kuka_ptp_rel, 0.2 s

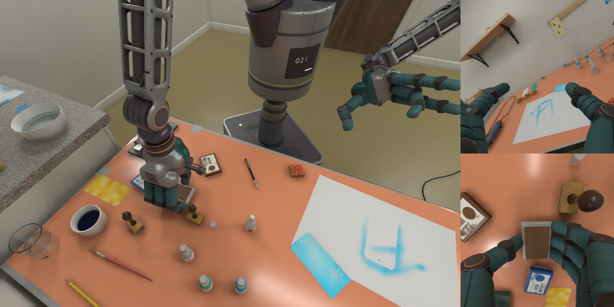R joints 31 50 -22 93 5 24 -8, 520 -660 29, 1 -1 -100, 77 -63 1, 61, tips 0 -47 232, 37 43 235, 0 42 234, -37 42 234. L joints 39 75 17 129 116 73 -168, 622 -41 251, 75 -66 5, -53 -64 -56, 128, tips 0 80 232, 37 -164 207, 0 -76 235, -37 -164 207. Torso joints 174. Camera 937 -599 685, -60 19 -77, 33 94 -2

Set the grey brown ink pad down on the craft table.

R: GRIP(46.6)
R: SET_thumb({thumb_x 0.0, thumb_y -10.2, thumb_z 2.4})
R: SET_index({index_x 0.0, index_y 3.7, index_z 1.1})
R: SET_middle({middle_x 0.0, middle_y 4.9, middle_z 1.7})
R: SET_ring({ring_x 0.0, ring_y 4.8, ring_z 1.6})
L: GRIP(127.7)
